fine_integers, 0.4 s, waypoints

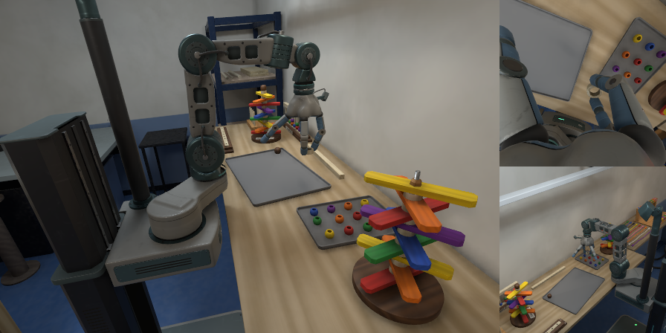R 474 115 196, 0 0 -100, -33 -94 0, 140, tips 0 -126 136, 31 0 164, 0 33 163, -126 0 136. Base. Camera 177 -643 498, 14 90 -42, 98 -19 -8
47378,11469,19550,-30936,5236,-18,14026,0,-12639,13561,3113,0,16351,0,3288,16325,-12608,0,13565,0,0,0

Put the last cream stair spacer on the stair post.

48073,-4303,24972,-30992,5283,29,13756,0,-12568,13513,2792,0,16280,0,3019,16217,-12591,0,13579,1,0,-3
